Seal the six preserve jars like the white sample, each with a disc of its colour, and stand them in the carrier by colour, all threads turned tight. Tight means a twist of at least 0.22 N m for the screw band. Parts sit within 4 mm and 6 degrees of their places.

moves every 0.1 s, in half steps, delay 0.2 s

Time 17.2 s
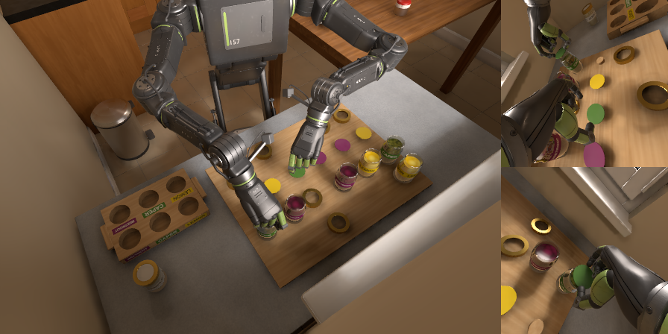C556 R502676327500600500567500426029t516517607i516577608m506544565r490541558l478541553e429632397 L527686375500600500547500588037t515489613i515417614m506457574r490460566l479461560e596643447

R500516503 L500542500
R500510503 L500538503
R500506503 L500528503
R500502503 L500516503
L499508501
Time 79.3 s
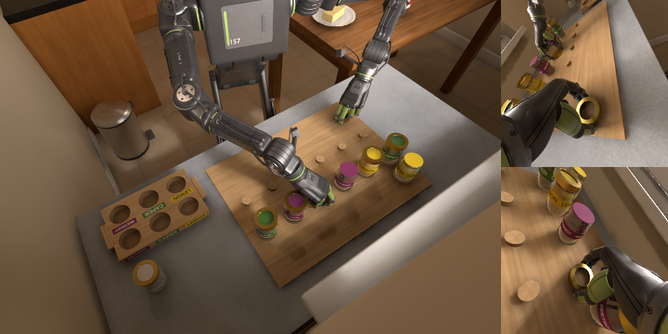C556 R536697352500600500595500469053t515513624i524581625m506582625r490540562l479540556e451644401 L573697434500600500555500584053t515488624i524420625m506421625r490460563l479460556e618625517

R500436503499510499500 L511440479i499508499r500500497l500500498
R504408507499520499500r500501497l500500498 L522422457500498500500
R515394510500530500500 L536422433500496500500t500483498r500499497l500499498
R532394516501538499500r500501498l500501498e521432496 L548432414500496500500
R556416530501540499500e545436504 L554444405500496500500e508512421
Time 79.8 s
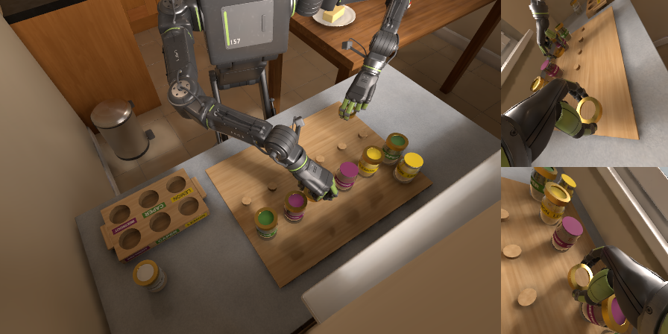C556 R537682352500600500591500459053t515513624i524581625m506581625r490541558l478541553e449635399 L577683427500600500553500585053t516488624i524420625m506421625r490460559l479460553e619626514

R572444539500538500500e567442516 L557452403499496499500r499499499l500499499e505504415
R579480543500534500500r499501499l500500499e580458526 L557458400499496499500
R574510540500528500500e583484532 L555464398499496499500
R550520530500518500500 L555468395499496499500r500498499
R524518516500510500500 L555478395499496499500
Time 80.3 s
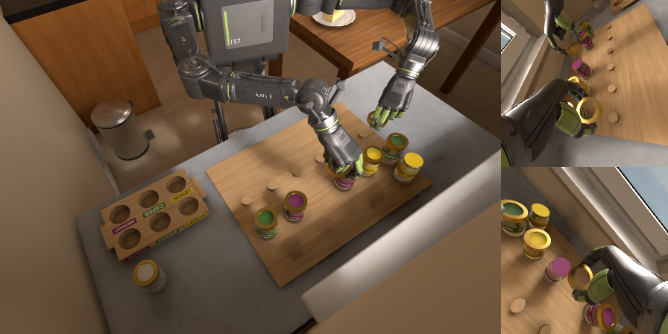C556 R555667361500600500572500430053t515513624i524581625m506581625r490542556l478542551e466622403 L594670400499600500550500586053t515488624i524420625m506421625r490459557l478458551e619628490

R507510507 L552490401499496499500
R500502503 L546504412500496497500
L531514443
R498498504 L518520472497498497500e485500470
L507514493e495502491
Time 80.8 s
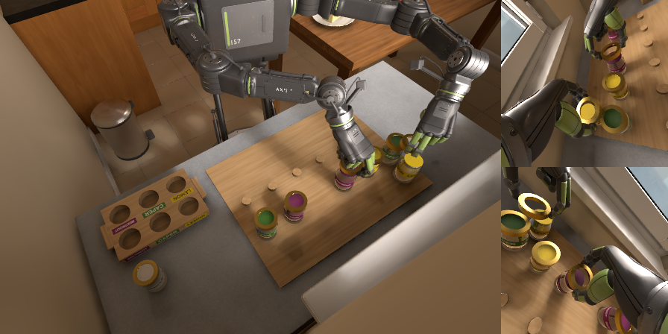C556 R561671364500600500567500426053t515513624i524581625m506581625r490542556l478542551e470623405 L608668373499600501548499588053t515488624i524420625m506421625r490457556l478458551e611629465

R497496506 Le497506494
L497500503
hold
hold
hold
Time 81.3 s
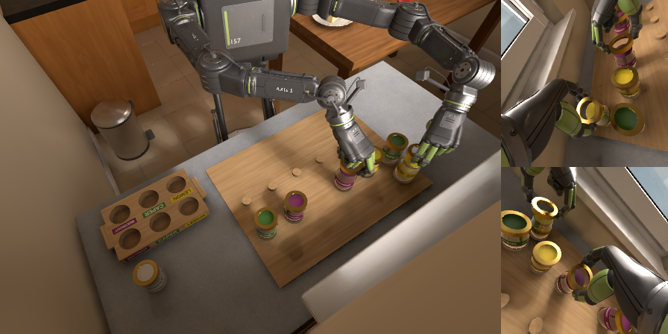C556 R561671364500600500567500426053t515513624i524581625m506581625r490542556l478542551e470623405 L610671371500600500547500588053t515488624i524420625m506421625r490457556l478458551e611629464

hold
R497506503 L497508500
R499516501 L496518498
R497520500 L496522498
R496520501 L497520500
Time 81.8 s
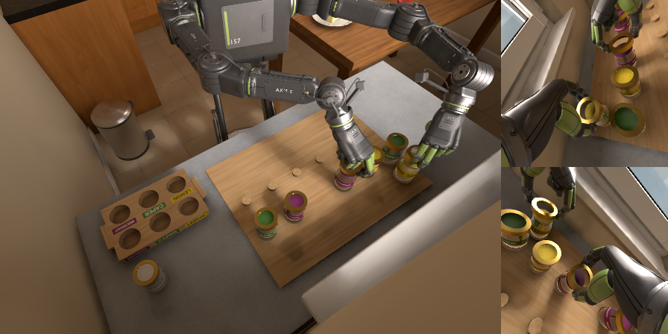C556 R561673364500600500567500426053t515513624i524581625m506581625r490542556l478542551e470624406 L610673371500600500547500588053t515488624i524420625m506421625r490457556l478458551e610630464

R496516501 L496514501
R497508503t502512499i499493500m500494499r500501500 L496510501t501487499i499506500m500506499
R497504503t500504500i500498500m500498500 L497504503t500496500i500502500m500502500
Rt500499500i500501500m500501500r500499500 L497500503t500501500i500499500m500499500
Rt499497500i500503500m500503500r500499500 Lt500503500i500497500m500497500
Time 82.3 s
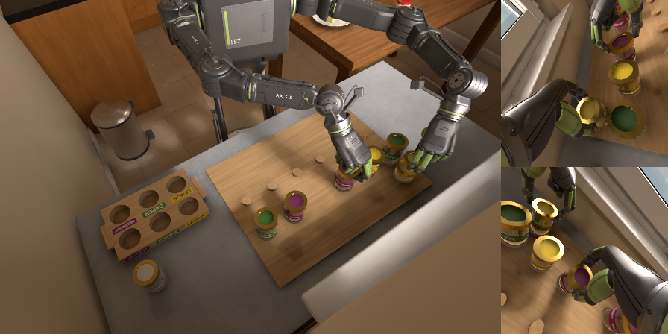C556 R561677364500600500567500426054t516512625i524581626m506581625r490543556l478542551e470627406 L610677370500600500547500588054t516489625i524420625m506420625r490457556l478458551e610632464

Rt499496500i500505500m500505500 Lt500505500i500495500m500495500
Rt499493500i500507500m500507500r500499504l501499504 Lt500506500i500493500m500492500r500502504l500501502
Rt500495500i500504500m500505500l500499503 Lt500504500i500495500r500501503l501502505
R497498503t500498500m500502500r500499507l501498505 Lt500501500m500497500r500502506l500501503
Rl500500503 Lr500500504l500500502e495520491
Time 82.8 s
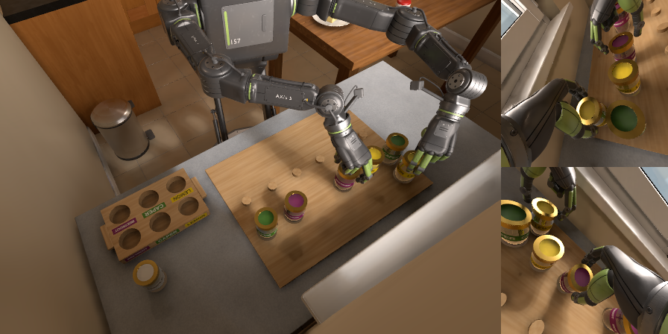C556 R561677364500600500567500426068t515505625i524588626m507588625r490541559l478541553e470627406 L610678370500600500547500588068t515495625i524412625m506412625r490458559l478460554e610632464

Rr500500504l500500503 Lr500500504l500500502e492532491
Rl500500502 Lr500500502e489536488
Rr500500502 Lr500500502l500500502e488532490
Rl501500501 Lr500500502l500500502e486532488
Rl501500501 Le486528485
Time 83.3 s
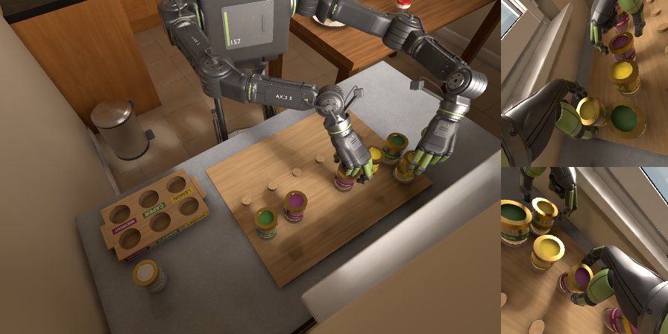C556 R561677364500600500567500426068t515505625i524588626m507588625r490540565l478540558e470627406 L610677370500600500547500588068t515495625i524412625m506412625r490459564l478460557e609640463

Lr500501501l501500501e485528487
Rl500499501 Lr500501501e482528484
Ll501501501e481528482
Lt500502500i500498500m500498500e481526482
R497486503 L497484500
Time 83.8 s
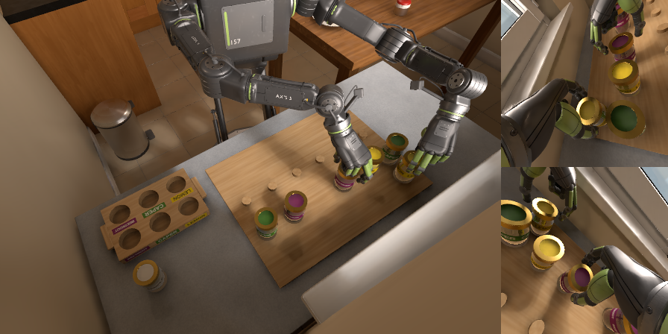C556 R561677364500600500567500426068t515505625i524588626m507588625r490540566l478539559e470627406 L610677370500600500547500588068t515495625i524412625m506412625r490460566l479460559e605648460

R494468503 L497466503500498500500
R480460508499486499500 L498454513495486510500
R458460517500470500500 L499454525489470521500
R437464524500452500500e423494468 L497464541486456529500
R424470528500434500500e409502470 L496476554485446536500e527542596
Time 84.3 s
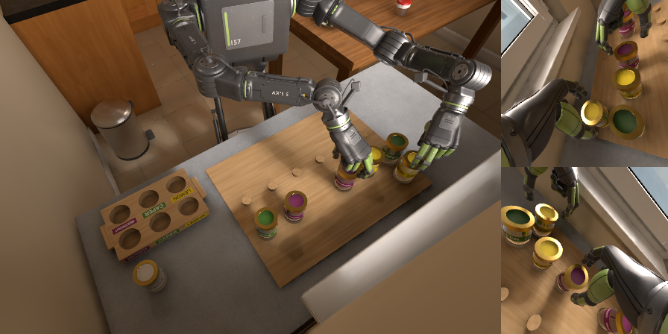C556 R557670365500600500575500434068t515505625i524588626m507588625r490540566l478539559e464624402 L610670373492600496536507593072t515497625i524410625m506410625r490460566l479461560e606650463

R420478529500424500500 L495490559483440541500e522546611
R427484528500424500500 L497500558482438542500
R433486525501426501500 L497506555482440542500
R439486522503428500500 L497512552485442542500
R439488522503426500500 L493518551485442542500e482538594
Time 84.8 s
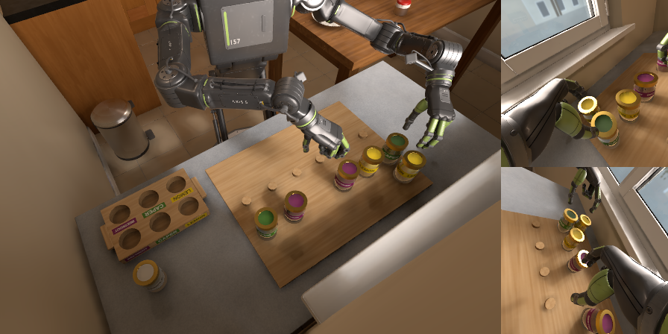C556 R537664372500600499600500494068t515505625i524588626m507588625r490540566l478539559e443628397 L608667386468589467476526594072t515497625i524410625m506410625r490460566l479461560e612659495

R437490524501424501500 L489522549483440543500e454574574
R437490524500422500500 L489530549483438543500e423604553
R437490524500424500500 L493538548483436543500
R436492525501424501500 L493548542482438542500
R501498501500504500500 L499500501500500500500
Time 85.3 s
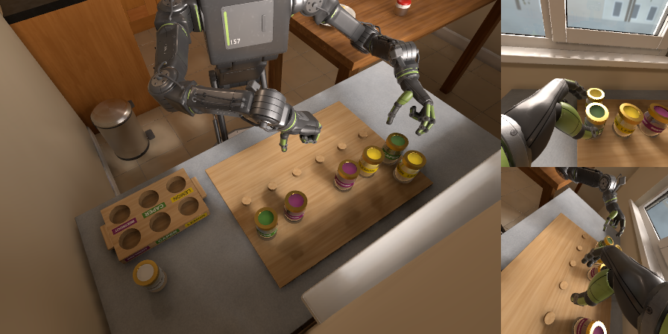C556 R521661378501600499579500561068t515505625i524588626m507588625r490540566l478539559e440630397 L606671398466567434423520560072t515497625i524410625m506410625r490460566l479461560e598678513

hold
hold
R500500503500500500500
hold
L500498503500500500500
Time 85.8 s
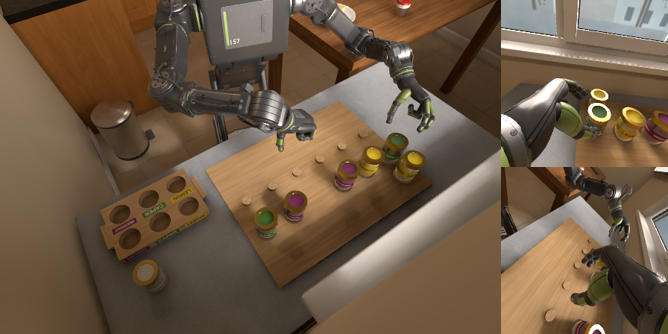C556 R521662378501600499580500560068t515505625i524588626m507588625r490540566l478539559e441630397 L607671398467567433423521560072t515497625i524410625m506410625r490460566l479461560e598678513

Le508490503
Le513484507
R499496501 Le514480509
hold
hold
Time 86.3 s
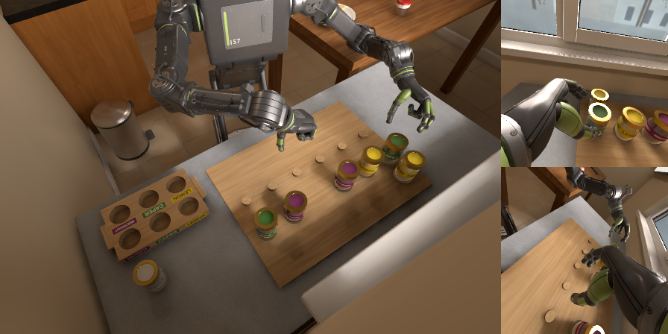C556 R522662378501600499580500560068t515505625i524588626m507588625r490540566l478539559e441630397 L607671398467567433423521560072t515497625i524410625m506410625r490460566l479461560e600676515

hold
hold
hold
R497492503e503494500 L499490501e500494500
R497476503e503478500 L499476501e500478500
R499460501e503462500 L497460503e500462500
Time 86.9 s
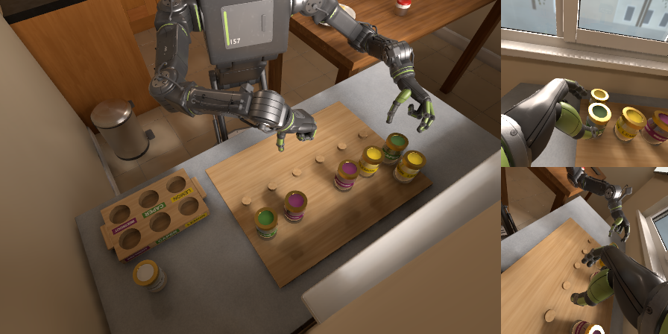C556 R522661378501600499580500560068t515505625i524588626m507588625r490540566l478539559e441630397 L607670398467567433423521560072t515497625i524410625m506410625r490460566l479461560e600675515

R499450501e503454500 L497450503e501456499
R497450503e503454500 L497448500e503454497
R497454503e503456500 L497452500e501456499
R496464501e503462500 L497464503e497460503
R496482501e503478500 L497482503e497478503
